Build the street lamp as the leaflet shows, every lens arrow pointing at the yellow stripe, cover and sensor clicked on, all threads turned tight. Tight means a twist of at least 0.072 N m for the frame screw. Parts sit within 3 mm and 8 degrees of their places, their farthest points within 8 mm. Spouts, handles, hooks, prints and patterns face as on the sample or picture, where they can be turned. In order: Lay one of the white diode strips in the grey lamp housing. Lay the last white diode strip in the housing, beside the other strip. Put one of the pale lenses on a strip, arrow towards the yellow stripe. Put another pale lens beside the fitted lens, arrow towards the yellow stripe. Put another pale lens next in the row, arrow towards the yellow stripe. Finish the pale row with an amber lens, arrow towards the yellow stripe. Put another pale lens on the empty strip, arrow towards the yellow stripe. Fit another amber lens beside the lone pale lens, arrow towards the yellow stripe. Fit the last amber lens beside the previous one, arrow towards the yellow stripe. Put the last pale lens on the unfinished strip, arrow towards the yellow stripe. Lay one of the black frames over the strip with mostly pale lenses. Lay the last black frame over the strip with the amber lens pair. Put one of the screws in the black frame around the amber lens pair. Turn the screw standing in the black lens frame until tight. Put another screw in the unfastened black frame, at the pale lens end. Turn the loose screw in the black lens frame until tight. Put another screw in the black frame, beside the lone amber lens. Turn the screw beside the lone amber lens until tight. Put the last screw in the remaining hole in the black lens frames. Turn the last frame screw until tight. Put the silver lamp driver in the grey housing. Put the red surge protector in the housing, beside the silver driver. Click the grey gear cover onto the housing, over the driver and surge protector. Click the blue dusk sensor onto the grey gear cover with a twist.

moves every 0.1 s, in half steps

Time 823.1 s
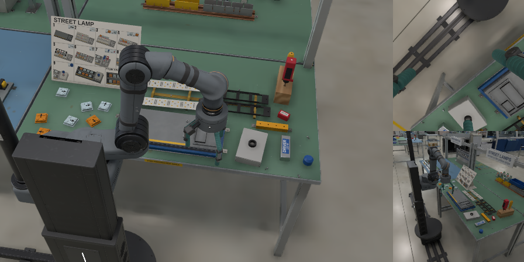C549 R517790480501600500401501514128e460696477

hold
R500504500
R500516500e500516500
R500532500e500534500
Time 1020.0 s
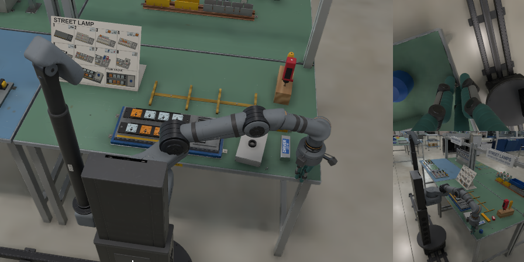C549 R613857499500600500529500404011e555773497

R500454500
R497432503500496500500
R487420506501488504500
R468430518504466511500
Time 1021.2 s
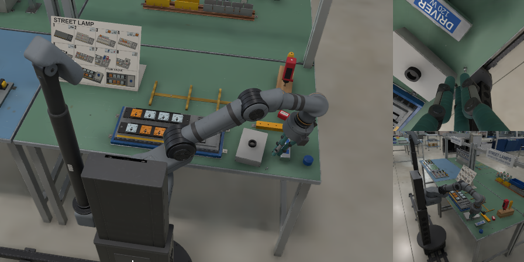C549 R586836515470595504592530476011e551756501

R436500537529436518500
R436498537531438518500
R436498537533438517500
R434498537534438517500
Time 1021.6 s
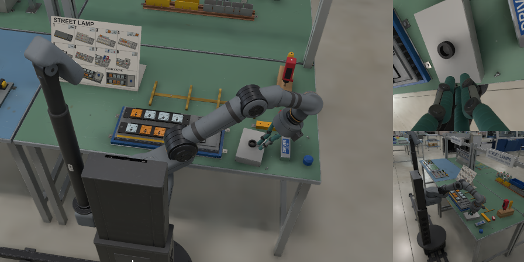C549 R572836523455589507587541528011e550755503

R434498537537440518500
R436498537541442517500
R438500536543444516500
R437498538545446516500
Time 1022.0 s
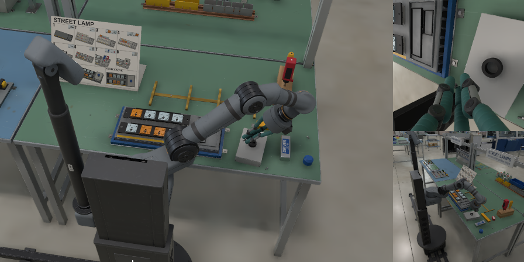C549 R558836531441581508559535573011e549754507

R437498538547446517500
R436498537551448516500
R438498536553452515500
R438496536554454513500
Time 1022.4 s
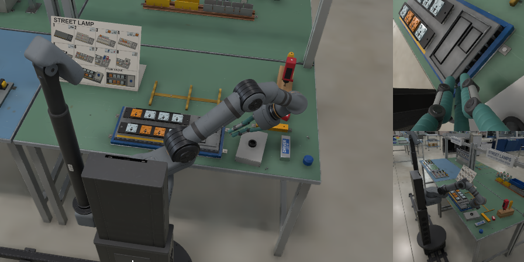C549 R545836538430571510526512596011e549756511

R436496537555454514500
R436498537557456514500
R438498538559460513500
R438496538560462513500
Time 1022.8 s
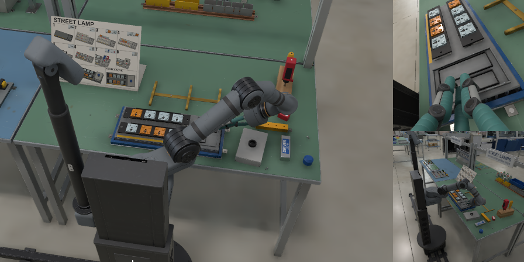C549 R530835547419557512490467594011e548758516

R436496537562464512500
R438498536564466512500
R438498538564468512500
R438498538565472513500
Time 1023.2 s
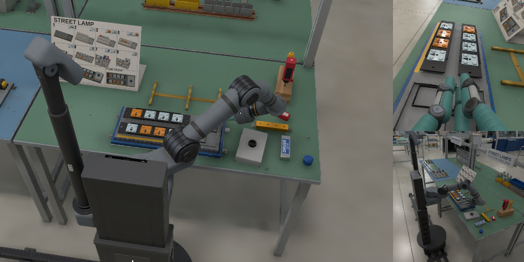C549 R516835555411543513474427563011e546762522

R438498538567474513500
R440504535566478511500
R443512532562482510500
R461526523546488507500
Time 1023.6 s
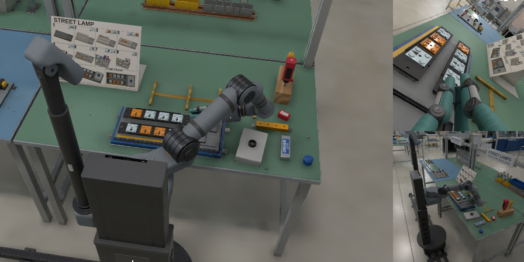C549 R502836563405528514474405516011e544768530

R479534513526494504500
R494524506511498501500
hold
R500500500
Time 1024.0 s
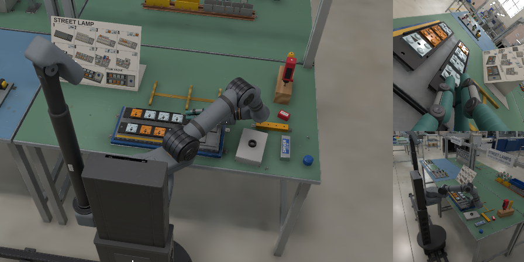C549 R499841565404525514476403504011e545774532

hold
hold
hold
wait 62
R500504500
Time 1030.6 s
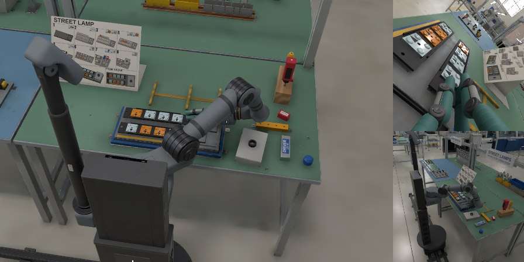C549 R499840565404525514475403504011e545774532

R502506499
R502506499
R501506497
R501508497
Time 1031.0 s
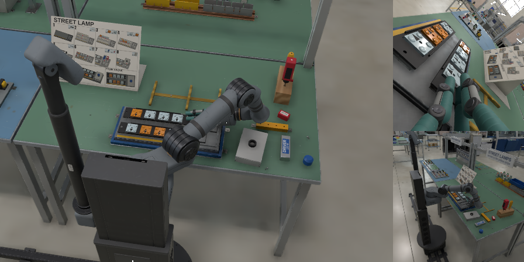C549 R500842565404525514475403504011e545775532

R500508500
R500506500
R500504500
R500504500
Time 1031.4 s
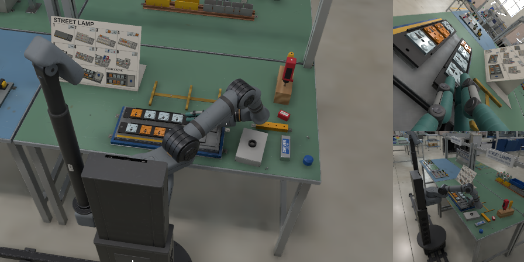C549 R500843565404525514475403504011e545776532

R500504500
R500506500
R499506498
hold
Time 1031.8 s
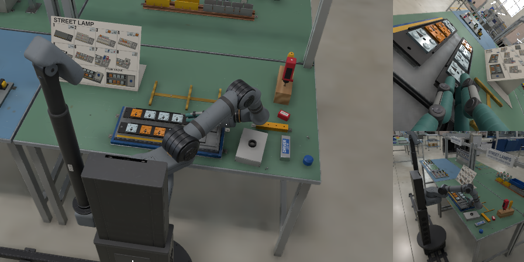C549 R500844564404525514475403504011e545777533

hold
hold
hold
hold
R500502500500500500510
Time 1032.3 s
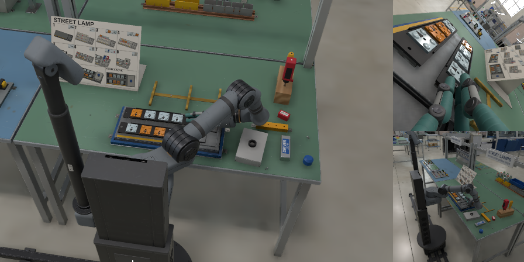C549 R500844564404525514475403504011e545777533

R500502500500500500504
hold
hold
R504500499500500500504
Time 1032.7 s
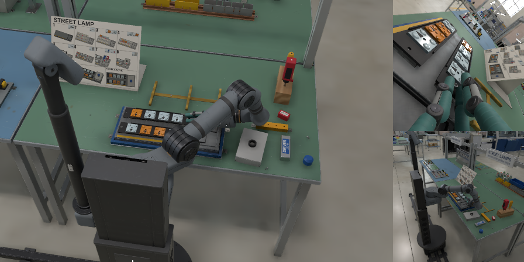C549 R500844564404525514476403504015e546777532

R512496498
R518488498501500497500
R514478498505498496500
R504472499514494490500
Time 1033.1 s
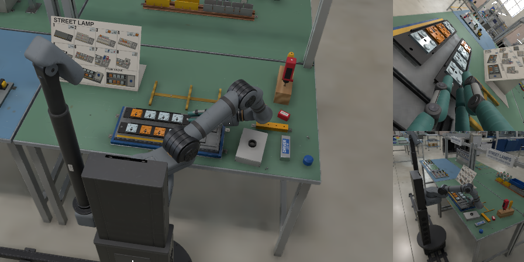C549 R503841564405526514474404501019e546775531

R496476501532488473500
R494486500547480462511
R491492499552474459500
R494496500553470456500
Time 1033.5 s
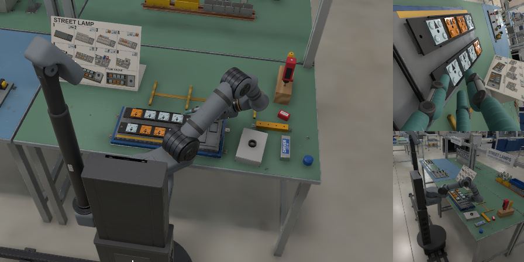C549 R501838564413548513451421464030e539759529

R494498502551464455500
R494498500549460456500
R494498500545458457500
R496498499541454458500
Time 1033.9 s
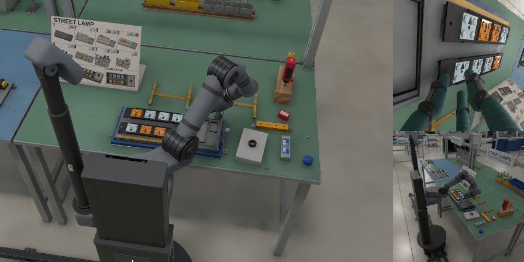C549 R500837564430570510448459425030e527744526

R496498499539450457500
R496498499535448458500
R496498499531446459500
R496498499527442460500
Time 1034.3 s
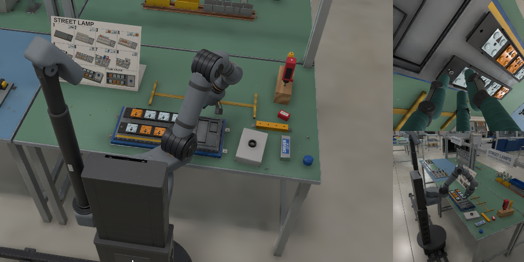C549 R499837564452587507477495403030e513734522

R496498499523440459500
R496498499519438461500
R497498499515436460500
R498500501511436461500
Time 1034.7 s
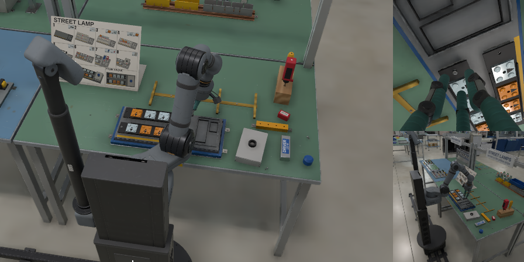C549 R499836564474597504519509402030e500728518

R498502501505436463500
R498508501500444466500
R498516501499458477500
R500518500500474485500
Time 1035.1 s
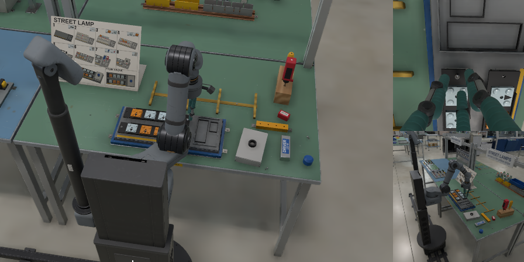C549 R498838565497600500558502419030e491727519

hold
R499502498
hold
hold
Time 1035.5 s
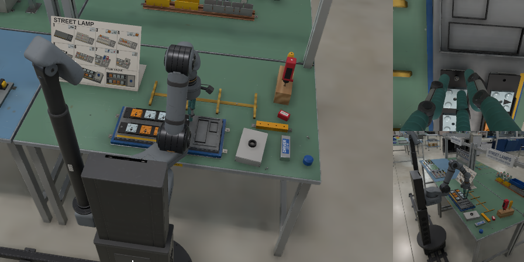C549 R498839564500600500562500421030e490727520

R501508502500500500483
R501514504
R499516504
R499514503
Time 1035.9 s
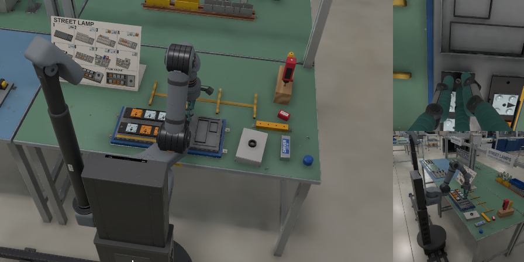C549 R498842565500600500562500421013e490727522

R500514500
R500512500
R501508502
R500502500
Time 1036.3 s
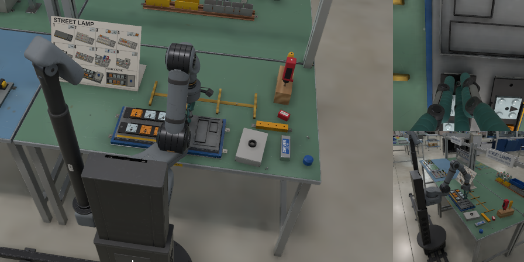C549 R498844565500600500562500421013e490728524

hold
hold
R500500500500500500487
hold
